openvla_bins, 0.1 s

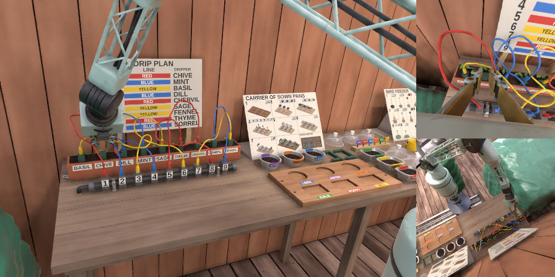R -384 13 1084, -31 37 88, 93 -8 36, 20. Base. Camera 602, 6 -92 -38

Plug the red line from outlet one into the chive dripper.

128 128 128 128 128 128 37 128 128 128
